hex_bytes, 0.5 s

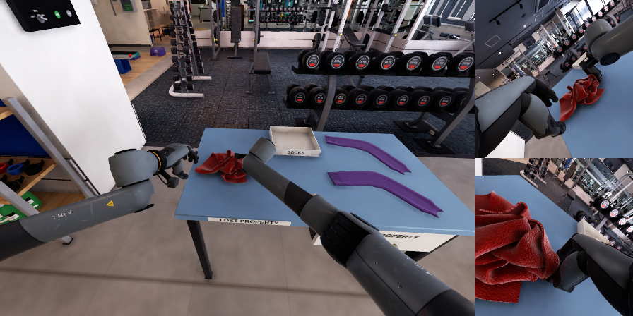R 83 586 601, -1 100 1, 14 -1 99, 0, tips 16 32 123, 24 49 124, 6 48 123, -13 48 121. L -161 428 446, 13 94 33, -32 35 -88, 44, tips 17 -17 124, 26 -77 125, 6 -77 124, -15 -78 121. Base. Camera 1403, 0 66 76, 100 0 0

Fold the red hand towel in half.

8037F96F4800800800FFC8098207F27FF7F37F08007D680680080080080080080080080080097F8007DC80080581D8008008067FF801831800800800800
